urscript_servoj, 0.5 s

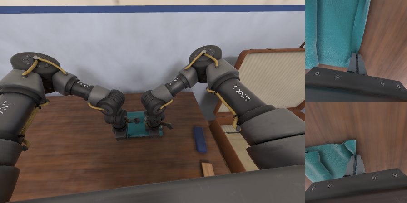R joints 95 0 -118 116 -62 -9 114, 381 -39 139, 3 0 -100, -100 2 -3, 5. L joints 96 13 -120 123 -62 -10 105, 380 123 144, -2 0 -100, -100 2 2, 3. Torso joints 693. Base. Head -6 49. Camera 127 -8 726, 66 -7 -75, -10 -100 0
servoj([1.6583, -0.0067, -2.0680, 2.0181, -1.0890, -0.1563, 1.9908]) # right
rq_move(244) # right
servoj([1.6698, 0.2342, -2.0979, 2.1550, -1.0811, -0.1708, 1.8306]) # left
rq_move(247) # left
set_torso([0.693])
set_base([0.000, 0.000, 0.0000])
set_head([-0.0995, 0.8513])

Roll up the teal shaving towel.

servoj([1.6672, 0.0018, -2.0654, 1.9972, -1.0770, -0.1042, 1.9620]) # right
rq_move(255) # right
servoj([1.6673, 0.2335, -2.0999, 2.1533, -1.0813, -0.1725, 1.8297]) # left
rq_move(255) # left
set_base([0.000, 0.000, -0.0001])
